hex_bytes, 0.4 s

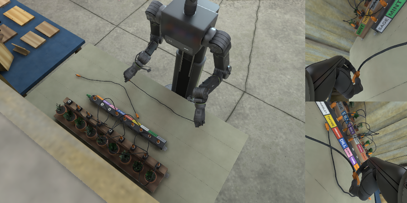R -170 1220 873, -40 91 10, -57 -16 -80, 4, tips 15 27 91, 15 49 91, 5 38 53, -9 35 48, -18 35 43. L 286 1219 541, 31 91 -28, 38 15 91, 3, tips 15 -28 90, 15 -49 92, 6 -38 53, -8 -35 47, -18 -35 43. Base. Camera 1314, 0 87 50, 100 0 0

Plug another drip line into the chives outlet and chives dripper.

7CAA136A57A0A84A2AFFF8008008008008008008008008008008008008008008008D065264A855A925EBFFF8008008008008008008008008008017F4803800800800800800800
